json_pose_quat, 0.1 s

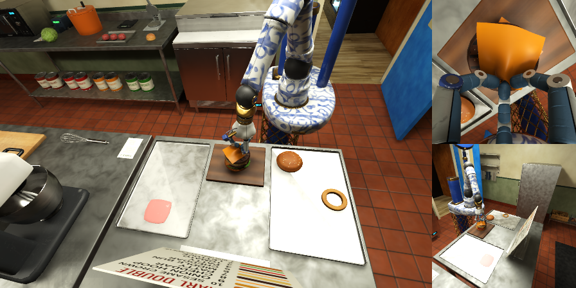R 386 -201 92, 8 -6 -100, -94 -33 -5, 7, tips 0 -16 132, 15 9 131, 1 0 132. Base. Camera 924 -136 755, -62 -20 -75, -19 98 -10
{"arm": {"position": [0.386, -0.201, 0.092], "rotation": [0.001, 0.815, -0.578, 0.048], "gripper": 0.007, "thumb": [0.000, -0.016, 0.132], "index": [0.015, 0.009, 0.131], "middle": [0.001, 0.000, 0.132]}, "base": [0.000, 0.000, 0.000]}

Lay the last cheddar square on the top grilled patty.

{"arm": {"position": [0.385, -0.201, 0.089], "rotation": [0.002, 0.815, -0.578, 0.042], "gripper": 0.004, "thumb": [0.000, -0.010, 0.128], "index": [0.009, 0.006, 0.128], "middle": [0.007, -0.004, 0.127]}}
